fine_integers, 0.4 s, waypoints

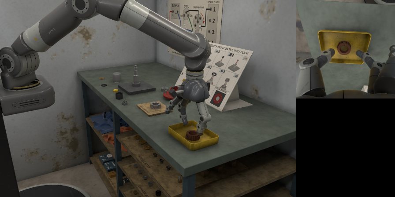R 547 -489 55, 0 -1 -100, 6 100 -1, 66, tips 0 -46 176, 30 125 156, 0 43 178, -30 124 157. Base. Camera -48 -1168 484, 48 80 -35, 85 -52 -1
54704,-48895,5461,-1019,-31375,83,6587,0,-4568,17555,3035,12467,15642,0,4349,17773,-3034,12381,15750,0,0,0

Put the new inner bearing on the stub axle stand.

55741,-40775,8737,-1016,-31356,65,6668,0,-4607,17558,3034,12477,15631,0,4391,17777,-3034,12440,15690,0,1,0
